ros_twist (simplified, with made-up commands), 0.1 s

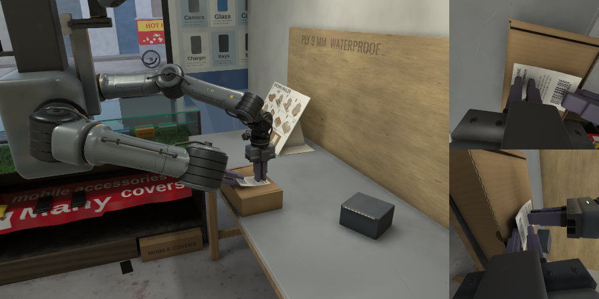R 538 -30 91, 91 5 -40, 40 2 92, 14. L 621 -26 84, 0 -3 -100, -100 -6 0, 12. Base. Camera 211 -1048 637, 25 89 -37, 96 -28 -3

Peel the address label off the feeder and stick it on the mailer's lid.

right_twist: {linear: {x: -0.043, y: -0.003, z: 0.015}, angular: {x: 0.00, y: 0.00, z: 0.00}}
right_gripper: {position: 0.014}
left_twist: {linear: {x: 0.000, y: 0.000, z: 0.000}, angular: {x: 0.00, y: 0.00, z: 0.00}}
left_gripper: {position: 0.013}
cmd_vel: {linear: {x: 0.000, y: 0.000}, angular: {z: 0.00}}
